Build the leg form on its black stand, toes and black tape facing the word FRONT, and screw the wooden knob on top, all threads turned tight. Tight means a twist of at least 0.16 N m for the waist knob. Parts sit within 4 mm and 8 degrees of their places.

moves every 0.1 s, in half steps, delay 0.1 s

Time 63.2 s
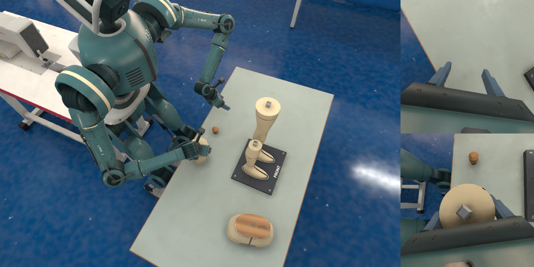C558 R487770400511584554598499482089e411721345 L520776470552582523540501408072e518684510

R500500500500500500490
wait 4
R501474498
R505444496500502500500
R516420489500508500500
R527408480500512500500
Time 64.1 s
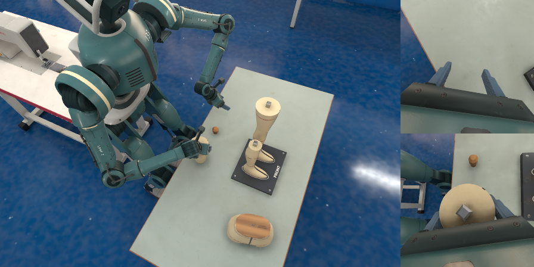C558 R488763400511584554598500480089e412720343 L520776470552582523540501408072e518684510

R539406472500518500500e531488488
R544410468502522501500
R548414466502524501500
R553414462500524500500
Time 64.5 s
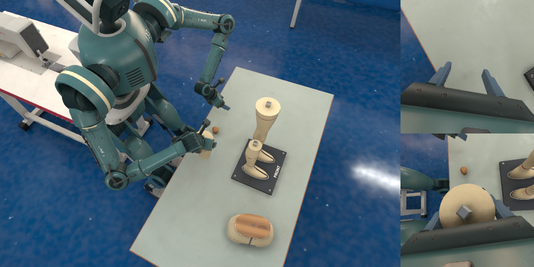C558 R497743394518584552594500467089e420717340 L520776470552582523540501408072e518684510

R557416460500526500500
R558416459500528500500e552478494
R560418457498528499500e554476498
R560420460498528499500
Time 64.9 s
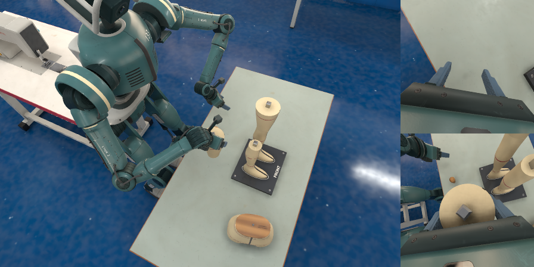C558 R509726385527584547586501449089e431712339 L520776470552582523540501408072e518684510

R563420462500530500500
R565422466500530500500
R569422472500530500500
R573424480498532499500
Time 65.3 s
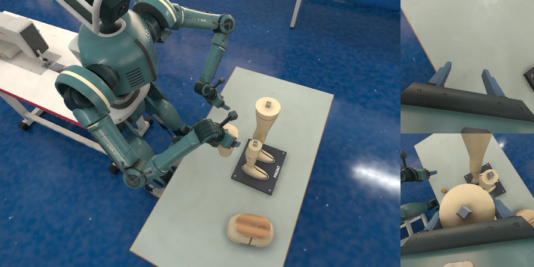C558 R523709378537584540573501432089e444703338 L520776470552582523540501408072e518684510

R576432492498532499500e566454522
R578442506498530499500e566456532
R573458520500528500500
R568474526500526500500
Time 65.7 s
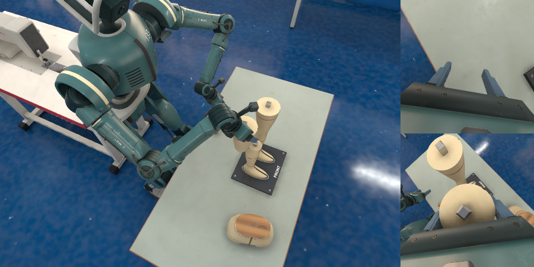C558 R539696377544584530556500417089e458693344 L520776470552582523540501408072e518684510

R556494525500520497500
R543512520500516497500
R523528510
R506532505
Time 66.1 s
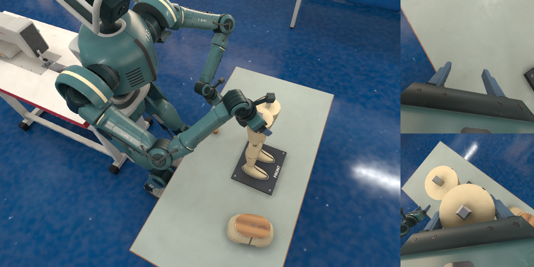C558 R550695382549584523543500410089e463690349 L520776470552582523540501408072e518684510

R500524500500500500500
hold
hold
hold
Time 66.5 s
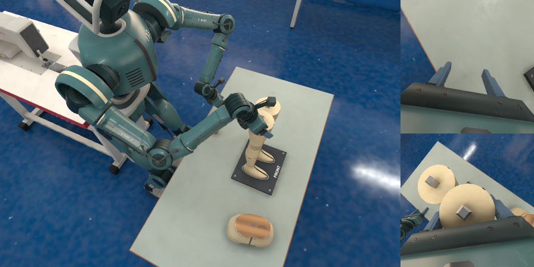C558 R550700382549584523543500410089e462692349 L520776470552582523540501408072e518684510

R497500500
R497504500
R500508500
R500510500
R500510500
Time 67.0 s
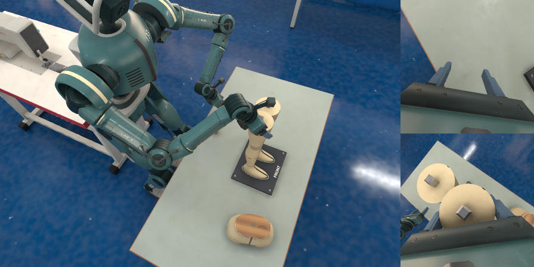C558 R550701382549584523543500410089e461692349 L520776470552582523540501408072e518684510

R499510502
R500510500
R498512499
R498516499499502502500
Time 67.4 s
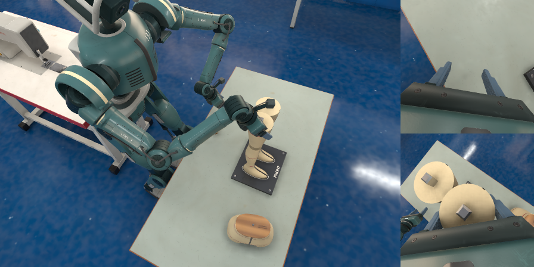C558 R550702382549584523543499410089e461693349 L520776470552582523540501408072e518684510

R500522500
R500526500500500503500
R500510500
R497506500
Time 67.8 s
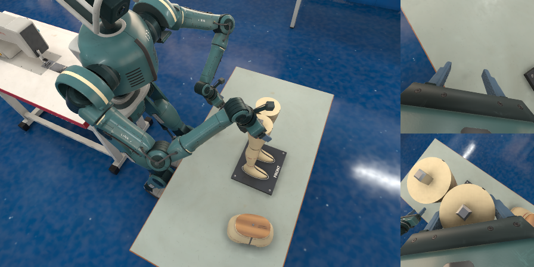C558 R550706382549584523543500410089e460695349 L520776470552582523540501408072e518684510

R500508500e497508508
R500508500
hold
hold
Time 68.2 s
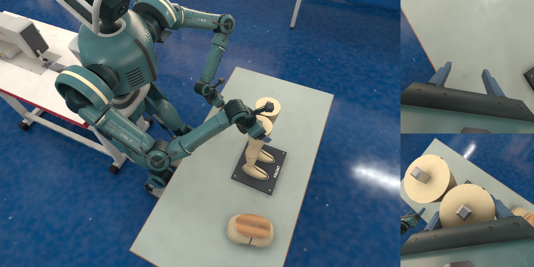C558 R550707382549584523543499410089e459696350 L520776470552582523540501408072e518684510

hold
R500500500500500500500
hold
hold
hold
R500498500
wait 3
R500500500500500500520
hold
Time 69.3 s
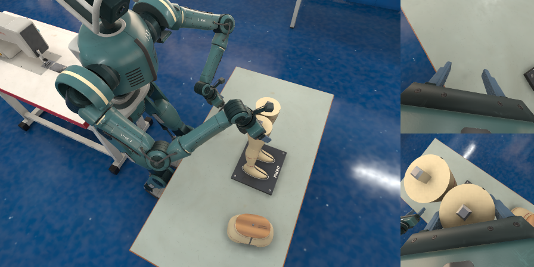C558 R550707382550584523543499410093e459696350 L520776470552582523540501408072e518684510

hold
hold
R496496499
R485478494
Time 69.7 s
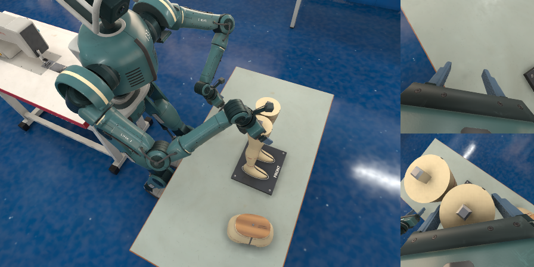C558 R550707382549584523543499410109e459696350 L520776470552582523540501408072e518684510

R472458487
R462442481
R458440476500502500500
R459458464500506500500e484486458
